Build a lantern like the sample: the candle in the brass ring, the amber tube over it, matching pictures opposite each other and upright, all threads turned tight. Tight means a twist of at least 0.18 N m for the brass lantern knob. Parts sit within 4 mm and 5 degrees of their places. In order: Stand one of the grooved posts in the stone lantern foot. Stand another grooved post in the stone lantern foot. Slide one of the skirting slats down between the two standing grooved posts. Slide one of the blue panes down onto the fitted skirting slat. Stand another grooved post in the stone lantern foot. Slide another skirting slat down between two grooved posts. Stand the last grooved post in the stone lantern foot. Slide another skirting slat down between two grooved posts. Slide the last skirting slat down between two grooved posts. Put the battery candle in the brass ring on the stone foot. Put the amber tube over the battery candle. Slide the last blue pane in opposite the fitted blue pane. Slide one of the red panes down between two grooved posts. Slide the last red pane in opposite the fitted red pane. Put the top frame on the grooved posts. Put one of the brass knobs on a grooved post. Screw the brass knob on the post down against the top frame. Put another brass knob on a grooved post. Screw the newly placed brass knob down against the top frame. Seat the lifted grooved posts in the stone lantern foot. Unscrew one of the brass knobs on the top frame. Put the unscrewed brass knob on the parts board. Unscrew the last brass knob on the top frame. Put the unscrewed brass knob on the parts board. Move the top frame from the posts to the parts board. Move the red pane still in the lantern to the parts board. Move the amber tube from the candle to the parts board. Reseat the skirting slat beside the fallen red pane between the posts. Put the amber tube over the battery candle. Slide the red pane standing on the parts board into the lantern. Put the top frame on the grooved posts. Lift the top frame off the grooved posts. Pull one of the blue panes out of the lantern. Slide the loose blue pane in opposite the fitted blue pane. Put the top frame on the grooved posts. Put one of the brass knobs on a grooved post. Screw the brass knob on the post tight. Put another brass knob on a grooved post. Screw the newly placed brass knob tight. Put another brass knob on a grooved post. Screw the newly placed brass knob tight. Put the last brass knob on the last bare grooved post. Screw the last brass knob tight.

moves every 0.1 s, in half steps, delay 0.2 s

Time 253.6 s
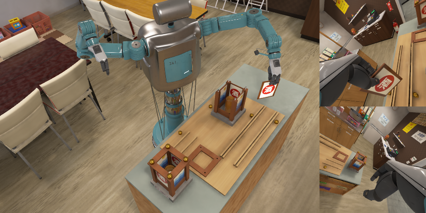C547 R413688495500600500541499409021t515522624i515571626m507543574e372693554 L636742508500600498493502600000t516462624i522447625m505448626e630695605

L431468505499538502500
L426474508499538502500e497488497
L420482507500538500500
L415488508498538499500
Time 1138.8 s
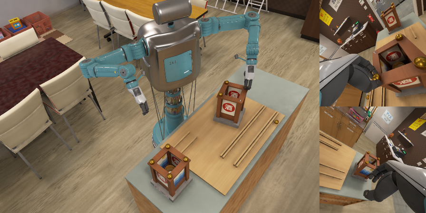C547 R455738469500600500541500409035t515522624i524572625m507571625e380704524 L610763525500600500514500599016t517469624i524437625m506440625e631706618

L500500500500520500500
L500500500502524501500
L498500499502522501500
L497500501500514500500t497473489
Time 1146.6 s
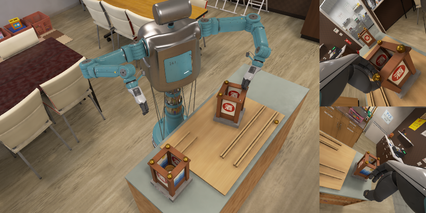C547 R455738469500600500541500409035t515522624i524572625m507571625e380705524 L610763525500600500564500577021t516471624i523433626m506438625e631706612

Li500496500m500489500
Li501500500m500495500
Lm500500501
Lm500502500
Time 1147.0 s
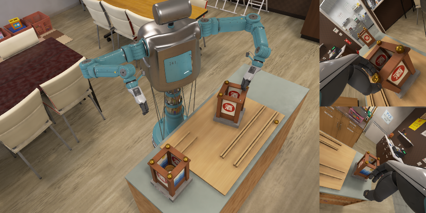C547 R455738469500600500541500409035t515522624i524572625m507571625e380705524 L610763525500600500564500577036t515477624i523427625m506427625e631706612

hold
hold
L500474500
L500448500
L500440500
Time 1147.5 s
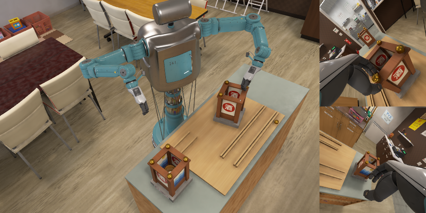C547 R455738469500600500541500409035t515522624i524572625m507571625e380705524 L610763525500600501564500577035t515478624i524429626m506428625e631706612

L500446500
L500468500
hold
hold
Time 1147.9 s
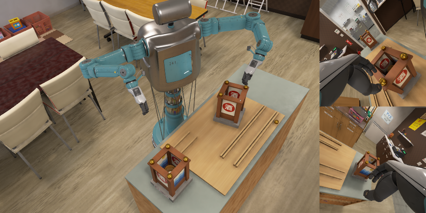C547 R455738469500600500541500409035t515522624i524572625m507571625e380705524 L610751525500600500564500577035t515478624i524429626m506428625e631704612

L500500500
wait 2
R500498500
Re501510498 L500498500e500506500
Re501516496 Le500512500
Re502520494 Le503516499
Re502520494 Le503518499
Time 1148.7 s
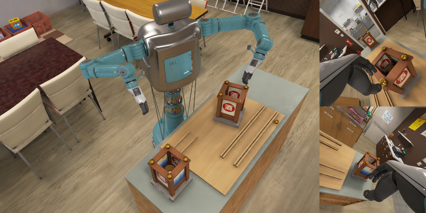C547 R455738469500600500541500409035t515522624i524572625m507571625e380705524 L610750525500600500564500577035t515478624i524429626m506428625e631704612

Re503522493 Le503522499
R500498500e506526491 Le503524499
R500498500e506528490 Le503526497
Re507532488 Le504530495
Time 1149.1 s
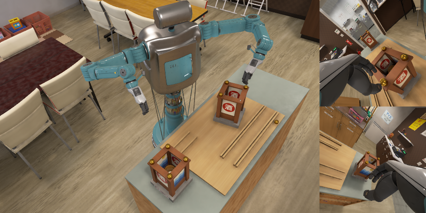C547 R455738469500600500541500409035t515522624i524572625m507571625e381710523 L610750525500600500564500577035t515478624i524429626m506428625e632708612

Re508532486 L500498500e504532495
Re508534484 Le504532495
Re509534482 Le503532493
Re509534482 Le504534491
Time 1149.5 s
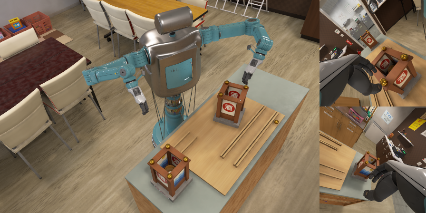C547 R455738469500600500541500409035t515522624i524572625m507571625e382716520 L610750525500600500564500577035t515478624i524429626m506428625e632714611

Re511532483 Le504534491
Re512532481 Le504534489
Re512532479 Le504534489
Re513532477 Le505534487
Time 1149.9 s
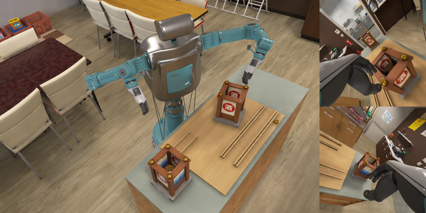C547 R455738469501600500541500409035t515522624i524572625m507571625e384723517 L610750525500600500564500577035t515478624i524429626m506428625e633721609

Re513530477 Le505534487
Re512528479 Le503532486
Re514526480 Le503530486
R500500500e516528476 Le504532484
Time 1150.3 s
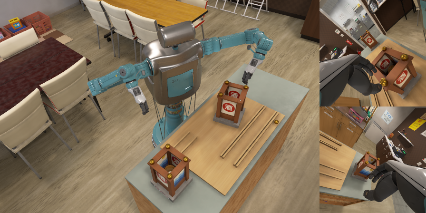C547 R455738469501600500541500409035t515522624i524572625m507571625e387730512 L610750525500600500564500577035t515478624i524429626m506428625e634729607

Re517530474 Le505534483
Re516526476 Le505530483
Re514520482 Le503524486
Re512516485 L500502500e504518489
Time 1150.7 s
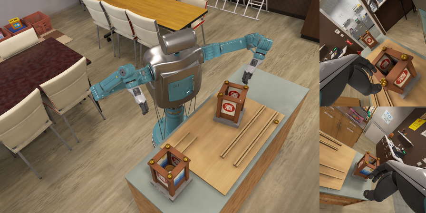C547 R455738469500600500541500409035t515522624i524572625m507571625e391736507 L610750525500600500564500577035t515478624i524429626m506428625e635735603

R500502500e510514487 Le502516490
Re509512488 Le503512493
hold
R501504498e504506495 L498502499e502510494
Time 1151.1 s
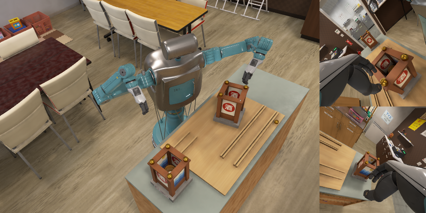C547 R455738469501600500541500409035t515522624i524572625m507571625e393740503 L610750525500600500564500577035t515478624i524429626m506428625e636740601

Re501506498
R500502500
hold
hold
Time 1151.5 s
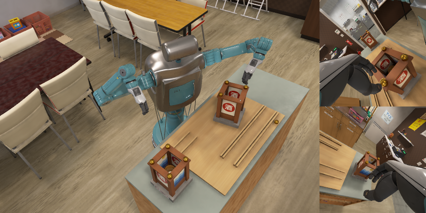C547 R455738469500600500541500409035t515522624i524572625m507571625e394741502 L609751525500600500564500577035t515478624i524429626m506428625e636742599

hold
hold
L527522487500498500500t500503501i500497500m500497500
L554544472
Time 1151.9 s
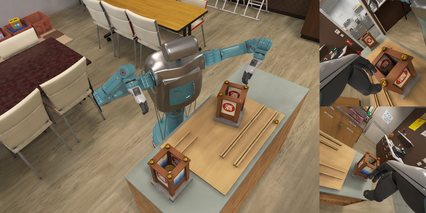C547 R455738469500600500541500409035t515522624i524572625m507571625e394741502 L609750525500600500564500577035t515478624i524429626m506428625e636742599

L571558461500496500500t500502500
L575564456500496500500
L577566457501496498500
L579568458499496497500
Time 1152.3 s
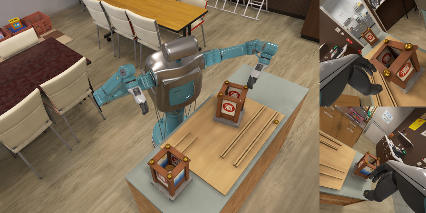C547 R455738469500600500541500409035t515522624i524572625m507571625e394741502 L619758520499600500563500578040t515481625i524426626m506426625e637744598

L579568458498496499500e500510472
L576568459498494499500
L574570458
L574574460501496498500
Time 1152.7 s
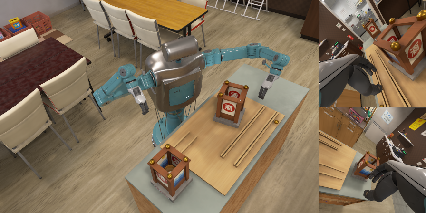C547 R455738469500600500541500409035t515522624i524572625m507571625e394741502 L635772511499600500561500579040t515481624i524426626m506426625e637748592

L568578462501496498500
L563580465499494497500
L553584469
L541586477498496499500
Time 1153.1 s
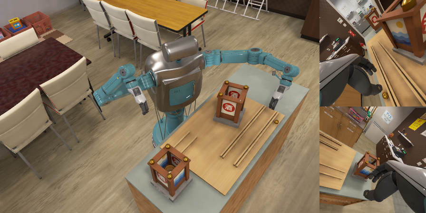C547 R455738469500600500541500409035t515522624i524572625m507571625e394741502 L651788502499600501558500581040t515481624i524426626m506426625e636752581

L525580486
L512566492
L504536495
L501512498
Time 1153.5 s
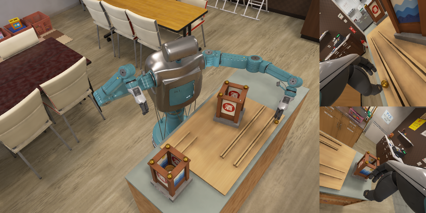C547 R455738469500600500541500409035t515522624i524572625m507571625e394741502 L660806497499600500556500583040t515481624i524426626m506425625e633759571

hold
hold
hold
hold
hold
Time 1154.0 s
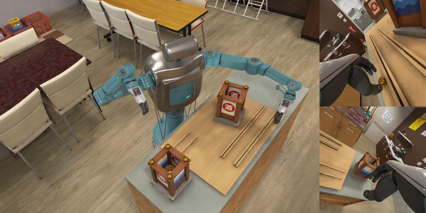C547 R455738469500600500541500409035t515522624i524572625m507571625e394741502 L660811497500600500556500583040t515481624i524426626m506425625e632761569

L500520500
L500538500502500501500e494510493
L500546500
L500540500
L500528500501500498500
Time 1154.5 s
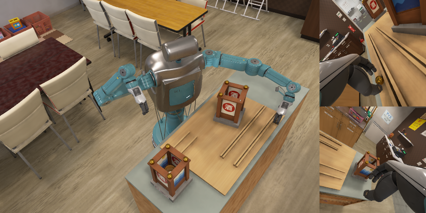C547 R455738469500600500541500409035t515522624i524572625m507571625e394741502 L660816497500600500556500583040t515481624i524426626m506425625e632763569

L500510500
Li499500500
Lt500497500i499503500m500503500
Lt500495500i500505500m500505500
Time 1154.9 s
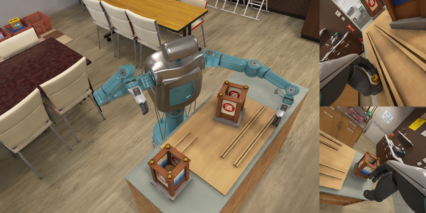C547 R455738469500600500541500409035t515522624i524572625m507571625e394741502 L660820497500600500556499583040t515481624i524426625m506426625e631765568

Li500505500
Lt500496500i500506500m500505500
Lt500497500i500506499m500505500
Lt500497500i500507499m500505500
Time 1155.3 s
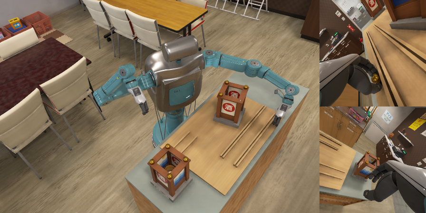C547 R455738469500600500541500409035t515522624i524572625m507571625e394741502 L660820497500600500556500583032t515476624i524428626m506430625e631765568

Lt500497500i500507499m500505500
Lt500497500i499505500m500505500
Lt500496500i499504500m500505500
Lt500496500i500504500m500505500
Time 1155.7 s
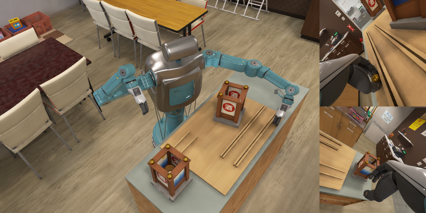C547 R455738469500600500541500409035t515522624i524572625m507571625e394741502 L660820497500600501556499583023t515474624i524436625m506435625e631765568

Lt500499500i500500501m500501500
Lt501493498i500502499m500504498
Lt501485496i499506498m500507497
Lt502480494i498509497m499509496
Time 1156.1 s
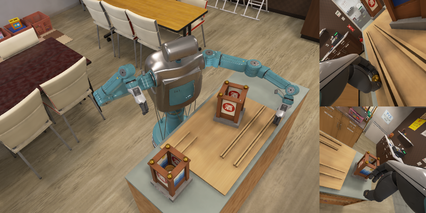C547 R455738469500600500541500409035t515522624i524572625m507571625e394741502 L660820497500600500556499583021t515473625i524438626m506437626e631765568

Lm499509496
Lt501481494i498510497m499511496
hold
Lm500510496
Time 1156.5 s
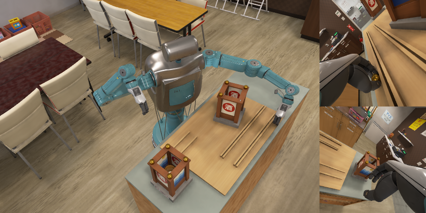C547 R455738469500600500541500409035t515522624i524572625m507571625e394741502 L660820497500600501556499583017t516470624i524438625m506438625e631765568

hold
L500498500
L500484500
L500466500
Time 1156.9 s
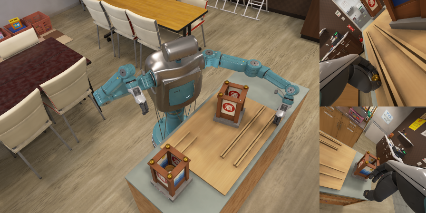C547 R455738469500600500541500409035t515522624i524572625m507571625e394741502 L660820497500600501556499583017t516470624i524438625m506439625e631765568

R500500500 L500456500
L500460500
L500476500
L500492500
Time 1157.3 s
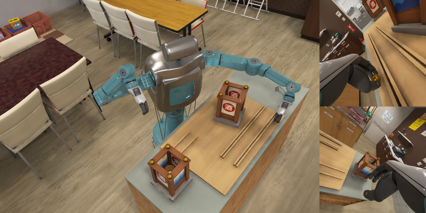C547 R455738469500600500541500409035t515522624i524572625m507571625e394741502 L660814497501600501556499583017t515470624i524438625m506439625e632762569

hold
hold
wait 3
L477478499500490500500
L451454500501478503500
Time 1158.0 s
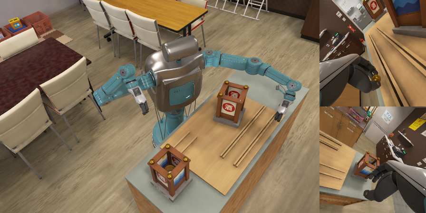C547 R455738469500600500541500409035t515522624i524572625m507571625e394741502 L661812497500600501556499583017t515470624i524438625m506439625e632761569

L432436503499472502500e523466578
L424432502499470502500e515464572
L420430501501468503500e508466557
L420430501501466503500
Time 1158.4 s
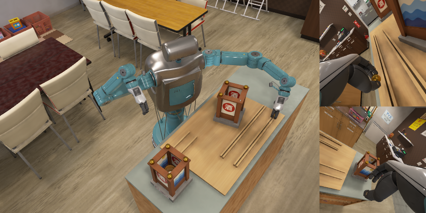C547 R455738469500600500541500409035t515522624i524572625m507571625e394741502 L650802497500600501542499591017t515470624i524438625m506439625e636757581

L420428501500466504500
L420430501500468504500
L420430501501468503500
L422428502501468503500
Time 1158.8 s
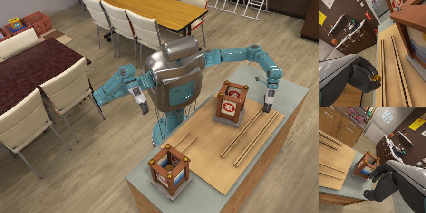C547 R455738469500600500541500409035t515522624i524572625m507571625e394741502 L633787498498600501519499598016t515470624i524438625m506439625e637750590

L422428502501466503500
L421430499501466503500e488456476
L423430500501466503500e484448470
L422430502500468504500t500482494m500508496
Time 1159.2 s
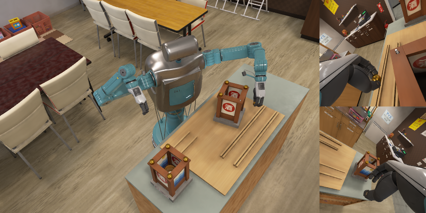C547 R455738469500600500541500409035t515522624i524572625m507571625e394741502 L616772498497600501495499600016t515470624i524438625m506439625e636744590

L424438502500470504500
L431450501501472503500
L452486501502478501500
L474520501502488501500
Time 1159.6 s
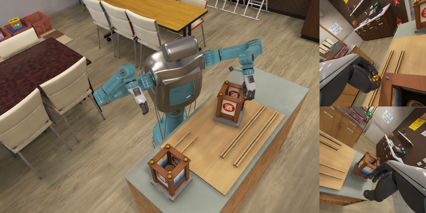C547 R455738469500600500541500409035t515522624i524572625m507571625e394741502 L600758498495600500472498596016t514470624i524438625m506439625e632733583

L491526501
hold
hold
Lt503483495i498511496
